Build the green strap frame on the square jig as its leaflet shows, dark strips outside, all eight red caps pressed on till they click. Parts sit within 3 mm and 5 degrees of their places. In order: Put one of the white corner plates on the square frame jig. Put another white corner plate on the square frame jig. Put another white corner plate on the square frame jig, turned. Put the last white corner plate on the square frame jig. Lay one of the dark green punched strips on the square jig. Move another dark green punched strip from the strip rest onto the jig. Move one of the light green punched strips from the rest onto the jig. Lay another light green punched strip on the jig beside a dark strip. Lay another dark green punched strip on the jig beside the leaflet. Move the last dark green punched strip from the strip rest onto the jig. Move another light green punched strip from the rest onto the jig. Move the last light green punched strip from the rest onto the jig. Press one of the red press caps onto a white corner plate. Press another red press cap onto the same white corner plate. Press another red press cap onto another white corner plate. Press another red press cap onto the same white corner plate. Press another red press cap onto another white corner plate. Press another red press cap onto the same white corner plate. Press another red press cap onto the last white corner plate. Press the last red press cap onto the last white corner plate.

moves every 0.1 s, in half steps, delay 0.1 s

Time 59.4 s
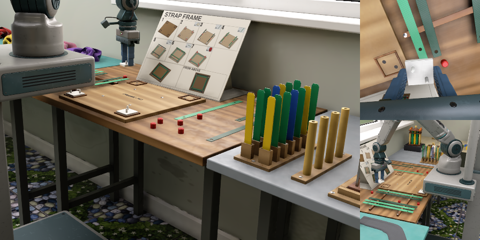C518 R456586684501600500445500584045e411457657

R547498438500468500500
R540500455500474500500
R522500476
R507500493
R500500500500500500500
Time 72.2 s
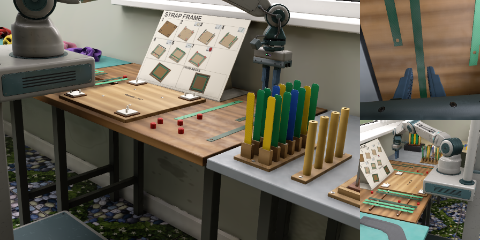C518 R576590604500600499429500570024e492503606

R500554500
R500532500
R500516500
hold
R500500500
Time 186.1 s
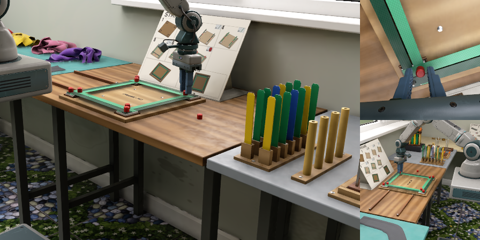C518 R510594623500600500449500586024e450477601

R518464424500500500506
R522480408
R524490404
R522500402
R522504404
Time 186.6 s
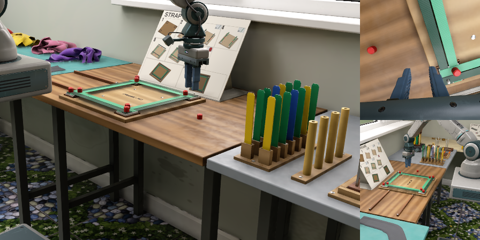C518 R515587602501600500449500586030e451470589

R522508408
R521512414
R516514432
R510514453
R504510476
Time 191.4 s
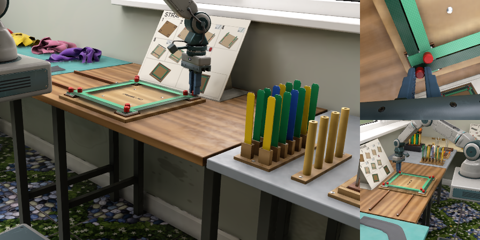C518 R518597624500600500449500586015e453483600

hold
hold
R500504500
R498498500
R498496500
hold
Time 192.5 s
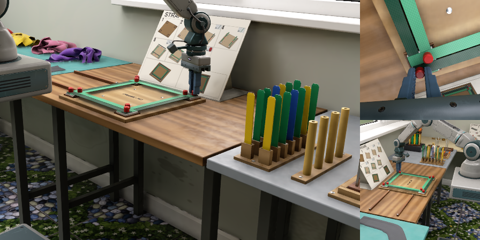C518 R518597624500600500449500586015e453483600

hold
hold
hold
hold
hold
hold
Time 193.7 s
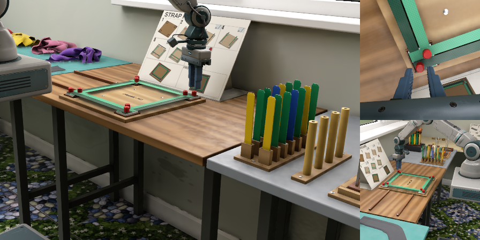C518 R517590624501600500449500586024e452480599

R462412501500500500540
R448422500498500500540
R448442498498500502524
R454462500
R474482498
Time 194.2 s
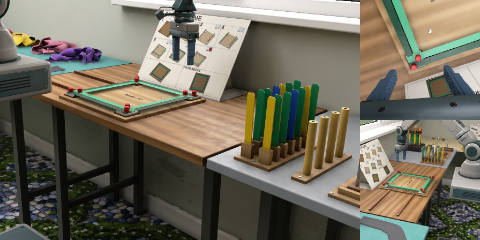C518 R506570624501600500449501586080e440461597

R492494501500500500500
hold
hold
hold
hold
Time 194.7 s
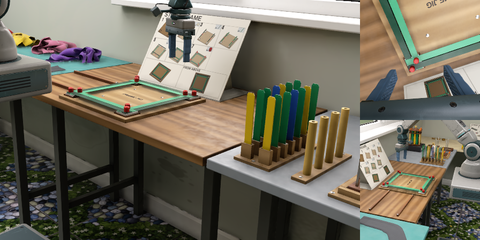C518 R504568624501600500449501586080e438458597

hold
hold
hold
hold
hold
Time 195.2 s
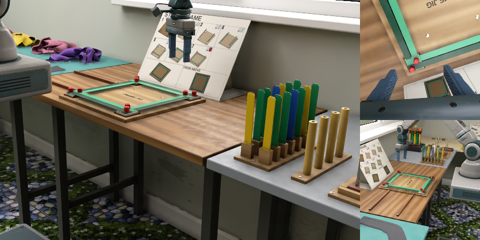C518 R504568624500600500449501586080e438458597

done
